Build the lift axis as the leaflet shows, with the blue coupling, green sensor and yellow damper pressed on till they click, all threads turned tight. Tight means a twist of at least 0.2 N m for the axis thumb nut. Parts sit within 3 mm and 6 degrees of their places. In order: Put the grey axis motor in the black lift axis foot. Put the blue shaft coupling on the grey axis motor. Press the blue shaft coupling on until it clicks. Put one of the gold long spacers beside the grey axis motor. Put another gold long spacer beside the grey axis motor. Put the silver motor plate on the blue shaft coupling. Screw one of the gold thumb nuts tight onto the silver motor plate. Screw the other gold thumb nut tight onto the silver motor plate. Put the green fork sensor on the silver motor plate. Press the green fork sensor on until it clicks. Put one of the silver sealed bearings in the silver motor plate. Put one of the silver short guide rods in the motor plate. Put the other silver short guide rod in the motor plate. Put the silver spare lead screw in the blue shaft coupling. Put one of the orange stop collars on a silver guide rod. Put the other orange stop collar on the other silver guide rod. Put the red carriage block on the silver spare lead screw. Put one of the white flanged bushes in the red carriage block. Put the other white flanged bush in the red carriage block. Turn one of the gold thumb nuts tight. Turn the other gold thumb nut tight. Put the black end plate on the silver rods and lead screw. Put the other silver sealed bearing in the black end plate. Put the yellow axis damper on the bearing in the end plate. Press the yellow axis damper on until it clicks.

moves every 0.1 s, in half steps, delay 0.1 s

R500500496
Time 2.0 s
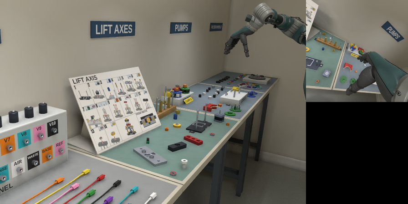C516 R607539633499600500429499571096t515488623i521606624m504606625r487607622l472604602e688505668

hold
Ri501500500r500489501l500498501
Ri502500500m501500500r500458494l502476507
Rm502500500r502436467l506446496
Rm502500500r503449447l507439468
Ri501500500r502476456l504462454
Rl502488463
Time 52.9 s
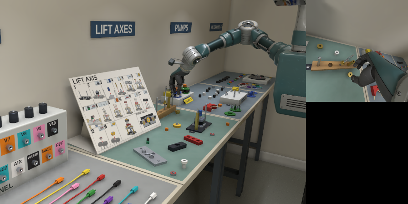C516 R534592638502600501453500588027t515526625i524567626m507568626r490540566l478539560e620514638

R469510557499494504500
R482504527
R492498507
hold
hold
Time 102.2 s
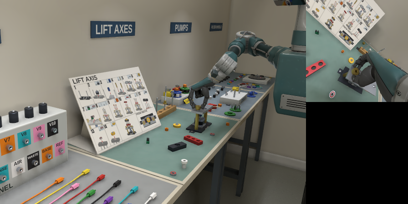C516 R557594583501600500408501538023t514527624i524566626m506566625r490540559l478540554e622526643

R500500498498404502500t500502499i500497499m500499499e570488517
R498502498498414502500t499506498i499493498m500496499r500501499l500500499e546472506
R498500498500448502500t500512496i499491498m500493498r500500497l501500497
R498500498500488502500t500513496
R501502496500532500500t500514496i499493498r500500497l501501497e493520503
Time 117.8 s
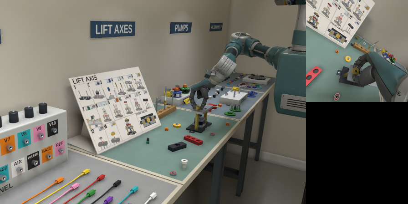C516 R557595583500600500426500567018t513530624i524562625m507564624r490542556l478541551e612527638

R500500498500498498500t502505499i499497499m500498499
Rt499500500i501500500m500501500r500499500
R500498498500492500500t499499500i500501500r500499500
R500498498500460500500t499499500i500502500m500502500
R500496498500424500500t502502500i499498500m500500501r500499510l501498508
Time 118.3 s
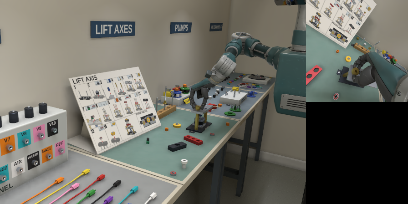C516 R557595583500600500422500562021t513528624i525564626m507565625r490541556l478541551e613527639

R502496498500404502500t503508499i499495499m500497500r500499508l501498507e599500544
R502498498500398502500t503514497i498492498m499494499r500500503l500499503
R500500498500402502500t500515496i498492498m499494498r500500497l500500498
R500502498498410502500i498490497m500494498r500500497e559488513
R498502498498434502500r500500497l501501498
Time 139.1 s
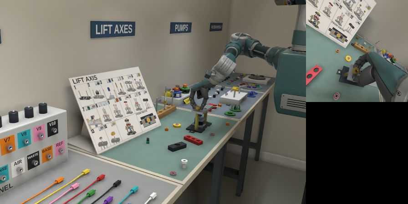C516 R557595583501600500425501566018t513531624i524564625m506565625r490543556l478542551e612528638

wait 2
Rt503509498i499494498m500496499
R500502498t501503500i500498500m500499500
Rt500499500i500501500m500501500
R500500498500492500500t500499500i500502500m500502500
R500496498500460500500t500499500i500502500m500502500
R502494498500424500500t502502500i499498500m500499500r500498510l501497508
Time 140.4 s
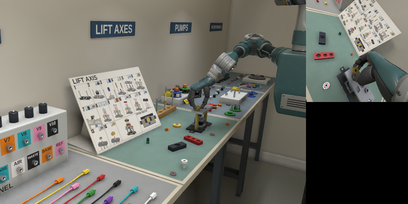C516 R558595583502600501400502491018t515531624i524565626m506565624r490541562l479540556e633528647

R499502496500478502500r500501497l500500498
R501504496500526500500i499492498e497516503
R501504496500566498500r500501497l500501498
R501504496500592498500
R501504496502602500500
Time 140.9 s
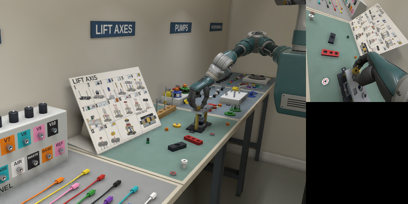C516 R557595583501600501401501484018t513531624i525563625m506564624r490541558l479540553e634525647

R501504496502606500500i498493498r500501499l500501499
R500504498502606500500
R500502498502578500500
R500502498502538500500
hold
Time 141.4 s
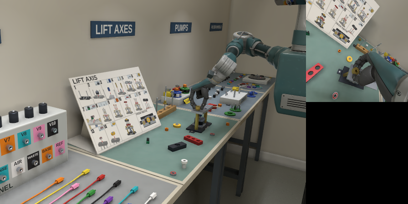C516 R557595583501600500422501563018t513531624i524563625m506564624r490542556l478541552e614526639

Rt504514496r499501499l500501499
R500500498500500500500
hold
hold
hold
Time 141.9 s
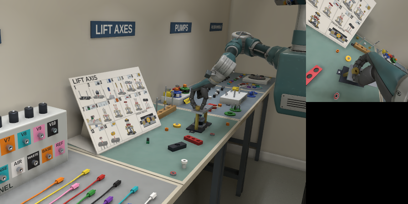C516 R557595583501600500425501566018t514531624i524563625m506564624r489543556l478542551e613526638

hold
R500500498500500500500
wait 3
Rt502508498i499496499m500497499
R500502498502500500500t500501500i500499500m500499500
Rt500499500i500501500m500501500
R500500498500492500500t500499500i500502500m500502500
R503498497500460500500t500499500i500503500m500503500
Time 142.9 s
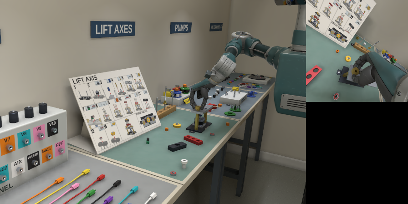C516 R557595583501600500424500565021t514529624i524564625m506565624r489543556l478542551e612526638

R503494497500424500500t502503500i500499500m500500501r501497510l501497509
R504494499500402500500t502508498i499495499m500497499r501497509l501497508
R502496498498398502500t502513496i499492498m500494498r500499504l501499504e600504538
R501500496498402502500t501514496i499491498m500494498r500500497l501501498
R499504496498410502500t500512497r500500497e553488511
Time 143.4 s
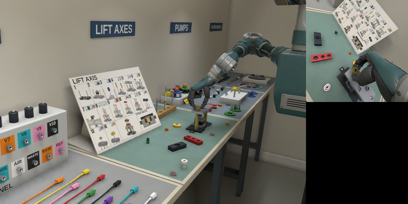C516 R558595584502600501400502501018t516531623i524566626m506565624r490541563l479540557e630527646

R499504496500434502500r500500497l500500498
Rr500500497l500500498
R501504494500516500500l500500498e501514504
R503504495500558500500e482528500
R501504496500588500500r500501498l500501498
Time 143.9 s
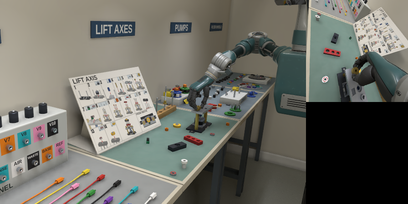C516 R557595583501600501403501474018t514531624i524564626m506564624r490540558l479540553e636526648

R501504496500602500500
R501504496500606500500
R501504496502608500500r499501499l500501499
R501504496502586500500e413498457
R501504496502546500500
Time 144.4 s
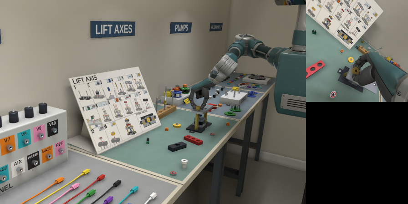C516 R557595583500600500418501557018t513531624i525564626m507565625r490542556l478542551e618529642

hold
hold
hold
R500500498500500500500
hold
Rt504513497r500501500
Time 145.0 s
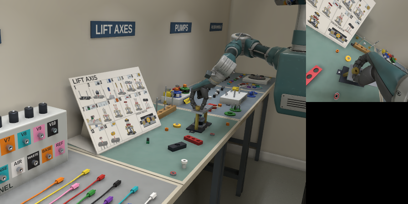C516 R557595583500600500425500566018t513531624i525564626m507565625r490542556l478542551e612528639

hold
R500500498500500500500
hold
hold
hold
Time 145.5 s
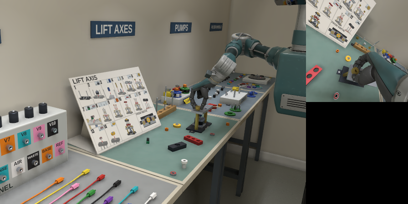C516 R557595583501600500424501565018t515531624i525564626m507564624r490543556l478542551e613528639

R501502496t502509497i498495498m500497499
R501504496t500503500i500498500m500499500
R500502498502500500500t500499500i500501500m500501500
R500500498500492500500t500498500i500501500m500501500
R500498498500460500500t500498500i500502500m500502500
R500494498500426500500t501503499i499497499m500500501r500498510l501497508
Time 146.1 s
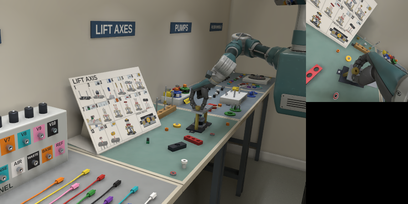C516 R557595583501600500421501562022t514529624i524565626m507566625r490543556l478542551e613528639

R502494498500404500500t501509498i499494499m500497500r500498509l501497507
R502496498498398502500t502515496i498492498m499494498r500499504l501499503
R500500498498400502500t501515496i498491498m499494498r500500497l501501498e584498526
R501504496498406502500i498490497r500500497e554464507
R499504496500436502500t499513496m500495498r500500497l500500498e527458500
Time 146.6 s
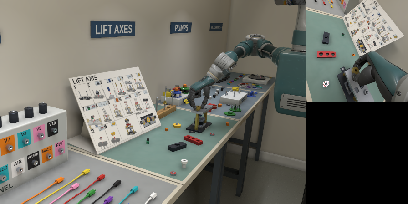C516 R558595584501600501401502483018t516531624i524565626m506565625r490541562l479540556e634529647

R498502498500476502500i499490497r500501497l500500498
R501504496500524500500l500500498e497518503
R501504496500566500500
R501504496500594500500r500501498l500501498
R500504498500604500500
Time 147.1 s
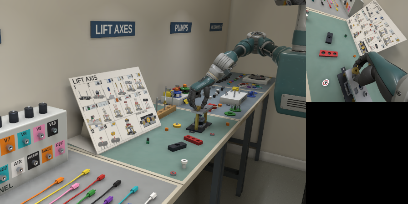C516 R558595583501600501400501492018t514531624i524564625m506565625r490541558l479540553e635526647

R500504498500606500500
R500504498502606498500r500501498l500501499
R500504498502578498500
R500502498502538500500
R502502500502512500500
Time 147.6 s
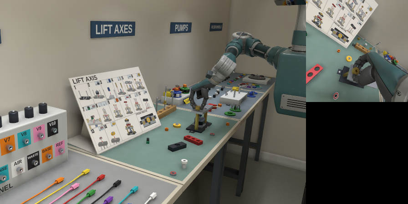C516 R557595583501600500424501565018t513531624i524563625m506565624r490543556l478542551e614527639

Rt504514497i499493498
hold
R500500498500500500500
hold
hold
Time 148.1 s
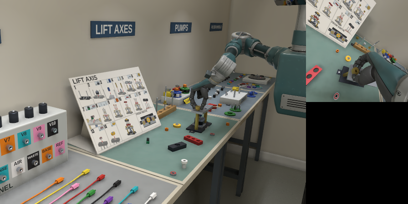C516 R557595583501600500425501566018t514531624i525564625m506564624r490543556l478542551e612527638

hold
hold
R500500498500500500500
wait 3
R500502498t501509498i499495499m500498500
Rt500501500i500499500m500499500
Rt500499500i500501500m500501500
R500502498502492500500t500499500i500501500m500502500
R502498498500460500500t500498500i500502500m500503500
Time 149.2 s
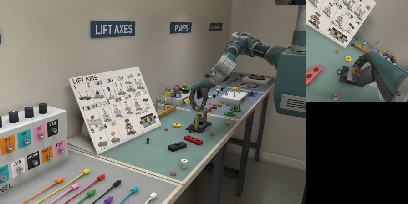C516 R557595583501600500425501566020t514529625i525564626m506565625r490543556l478542551e613527638

R502494498500424500500t501502500i499499500m500498501r500497511l501497509
R502492498500402502500m500496501
R501496496500398502500
R501500496498402502500t500502499m500499499e579500523
R501504494498410502500t501507498i499495499m500497498r500501499e557484512
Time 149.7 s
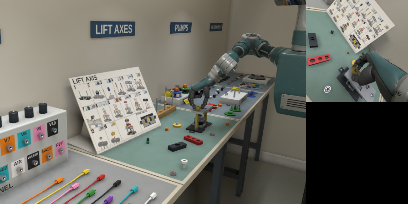C516 R557595584501600501400501509021t515529625i524566626m506564626r490540566l479539559e630528646

R501504494498434502500t501512497i499492498m500495498r500500497l500500497
Rt501515495i499491497m500493497l501500497
R501502494500516500500t501513497i499493498m500494498r500500497e499516504
R501502496500558500500t501514496i499493498r500500497l501501497
R501502496500588500500t502514496m500494498r500500497
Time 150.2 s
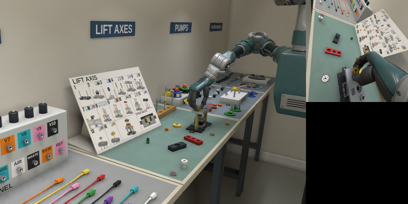C516 R557596584501600501405501469017t514531624i524564625m506563625r490540563l479539557e637526648

R501502496502602500500t503514496m500493498r500500497l500500498
R499502496502606500500r500500497l500500498
R499502496502608500500
R501500496502586500500r500501497l500501498
R500500498502546500500
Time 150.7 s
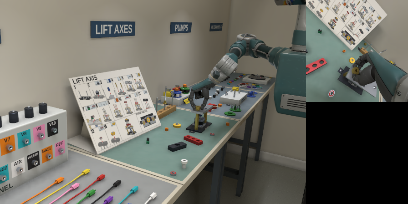C516 R557596583501600500413501550017t514531624i525564625m506564625r490540559l479540553e618529642

hold
Rt504514496i498493498r499501499l500501499
hold
Rt501507498i499496499m500497499r500501500
Rt499500500i501500500m500501500r501499500l500499501
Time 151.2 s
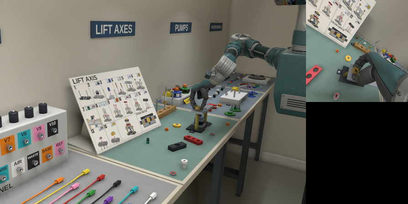C516 R557595583501600500425501566017t515531624i524564625m506563625r490541557l478541552e613529639

R500500498500498500500t499499500i501501500
Rt499499500i500502500m500502500
R500496498500478500500t500498500i500502500m500502500
R501492496500442500500t500498500i500503500m500503500
R500492498500412502500t501501500i499494500m501495500r499500509l501499507
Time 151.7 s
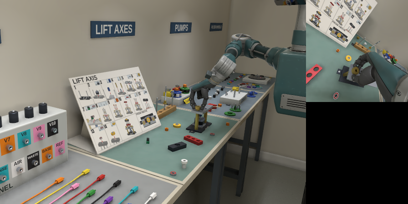C516 R557596583502600500421501561022t514529624i525566626m506566625r491540557l478540552e614529640

R502494498500398502500t501501500i499494500m501495500
R500498498498398502500i499494500e592498530
R501504496498402502500t500504499i499497499m500499499e570484517
R501506494498418502500t500509498i499494498m500497498r500500499l500500499e542464505
R503504495498456502500t501515496i498492497m499495497r500500497l500500497
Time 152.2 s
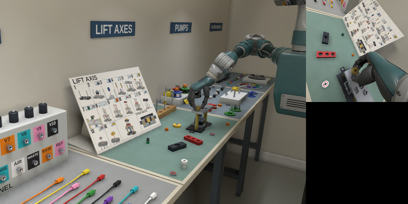C516 R557595584501600501401501483020t515529624i524565626m507563626r490540566l479539559e635528648

R503504495500500500500m500494497l501500497
R503504495500546498500t502514496m500494498r500500497e487528503
R503504497500580498500i499492498r500500497l501501498
R501504496500600500500t504513496m500493498l500500498
R501502496502606500500r500500497l500500498
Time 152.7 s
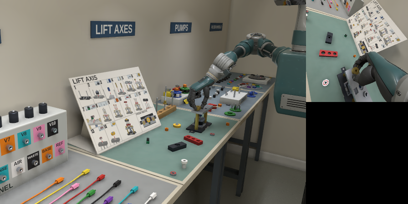C516 R557595583501600501400501492018t513531624i524564625m506564625r490540562l479539556e633528647

R501502496502608500500l500500498e399494458
R501502496502594500500r500501497l500501498
R501502496502558500500
hold
Rt504514496r500501499l500501498
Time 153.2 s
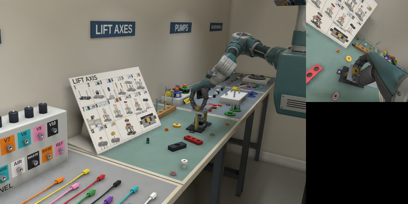C516 R557595583500600500424500565018t514530624i524563626m507563625r490541558l479540553e613527639

hold
Rt502509498i499495499m500496499l500500499
Rt500502500i500499500m500499500l500499501
R501502496500498498500t500499500i500501500m500501500r500499501
R501500496t500499500i500501500m500502500
R501498496500486500500t500498500i500502500m500502500
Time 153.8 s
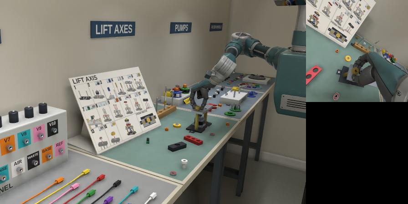C516 R557595583501600500425500566020t514529624i525565626m507564625r490541557l478540552e613527638

R501494496500454502500t500498500i500502500m500503500
R501492496500420502500t501504500i499498499m499500500r500499508l501499507
R502494498498402500500t501505500
R500498498498398502500i499498500m500500501e593502532
R500502498498400502500t500502499i499497499m500499499
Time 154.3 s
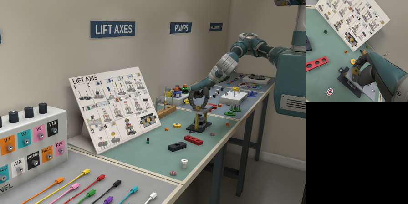C516 R558595583502600501403501523021t515530624i524566625m506566625r491540564l479539557e626528645

R501506496500410502500t500507498i499494499m500496499r500501499l500500499e548468506
R498506498500444502500t500512496i499492498m500493497r500500497l500500497e523462499
R498502498500486502500t500512496l501500497
R501504496500534500500t500514496i499493498r500500497e491524502
R500504498500572498500r500500497l501501498
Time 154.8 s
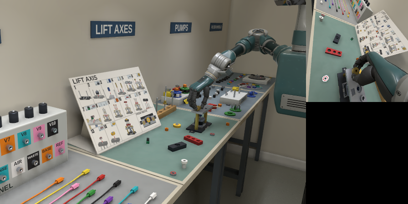C516 R557595583500600501406500465018t515531624i523564625m506565624r491540563l479539557e636522647

R500504498500596498500m500494498l500500498
R498504498500606500500t502512496r500500497l500500498
R500504498502608500500l500500498
R500502498502602500500r500501497l500501498
R500502498502570498500
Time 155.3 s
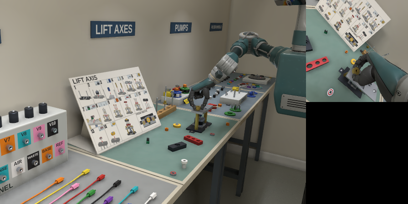C516 R557595583501600500409501540018t514531624i524564625m506565624r491540559l479539554e621526642

R502502498502532498500
Rt503513497r499501499l500501499
hold
R500500498500500500500
Rr500501499l500501499
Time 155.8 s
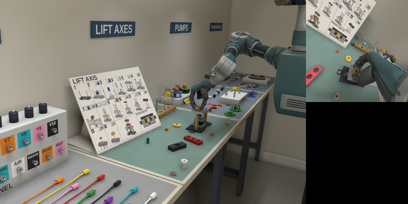C516 R557595583501600500425501566018t514531624i524564625m506565624r490541557l479541552e612527638

hold
hold
R500500498500500500500
hold
hold
hold
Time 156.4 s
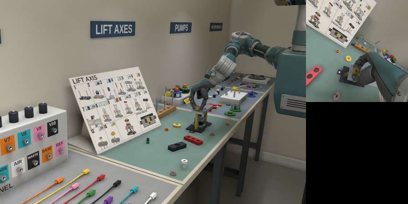C516 R557595583501600500425501566019t514530624i524564625m506565625r490542556l478542551e612527638

hold
Rt501507498i500497499m500497499
R502502498t501500500i500499500m500499500
Rt500499500i500501500m500501500
R502500498502492500500t500499500i500502500m500502500
R502496498500460500500t500498500i500503500m500503500
R502492498500424500500t500502500i500499500m500500501r500498510l501497509
R504492499500402500500t501508498i499495499m500497499r500498509l501497508
R502496498500396502500t501514496i499492498m500493498r500500504l500499504
